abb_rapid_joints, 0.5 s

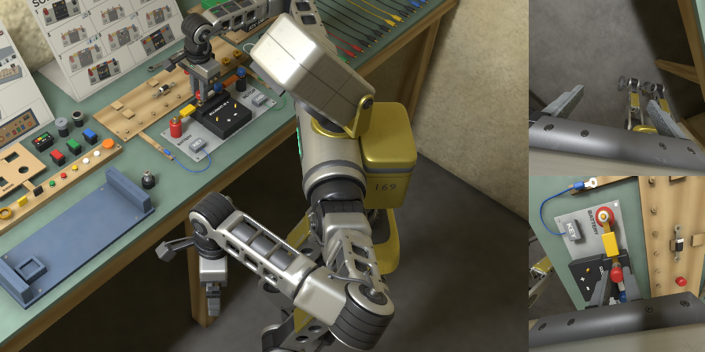R joints 44 87 -43 122 -91 92 -10, 330 -369 958, 0 1 -100, 70 -71 0, 22. L joints 1 115 23 126 -56 93 -138, 293 312 1115, 0 0 -100, 0 -100 0, 110. Torso joints 412. Base. Camera 277 1031 2279, -6 -64 -76, -100 5 4
T_ROB_R: MoveAbsJ [44.3,86.5,-42.7,122.4,-90.9,92.4,-10.0], vmax, fine, tool0;
T_ROB_R: g_MoveTo 21.8;
T_ROB_L: MoveAbsJ [0.8,114.7,22.8,125.7,-56.4,93.1,-138.5], vmax, fine, tool0;
T_ROB_L: g_MoveTo 110.0;
Set_torso [412.1];
Set_base [0.0,0.0,0.0];

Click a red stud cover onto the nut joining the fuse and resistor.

T_ROB_R: MoveAbsJ [42.4,86.3,-44.1,122.4,-92.9,89.8,-9.8], vmax, fine, tool0;
T_ROB_R: g_MoveTo 0.0;
